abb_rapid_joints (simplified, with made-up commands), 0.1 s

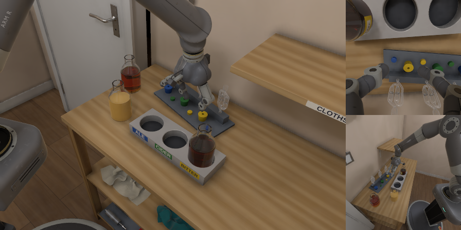R joints 41 31 -5 100 -5 49 -121, 486 -415 169, 13 -7 -99, 55 84 2, 52, tips 0 -38 176, 30 125 157, 0 37 178, -30 123 159. Torso joints 769. Base. Camera -238 -528 754, 72 18 -67, 27 -96 3
MoveAbsJ [41.4,30.7,-5.2,99.9,-4.6,48.6,-120.9], v10, fine, tool0;
g_MoveTo 52.0;
Set_thumb [0.0,-38.4,175.7];
Set_index [30.3,124.8,156.7];
Set_middle [0.0,36.9,178.2];
Set_ring [-30.3,122.7,158.8];
Set_torso [769.4];
Set_base [0.0,0.0,0.0];

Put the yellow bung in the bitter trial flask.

MoveAbsJ [38.5,38.1,-6.6,92.5,-3.1,48.6,-118.7], v400, fine, tool0;
g_MoveTo 52.3;
Set_thumb [0.0,-38.2,175.6];
Set_index [30.3,124.9,156.6];
Set_middle [0.0,37.4,178.2];
Set_ring [-30.3,125.2,156.4];
Set_base [-0.1,0.0,0.0];
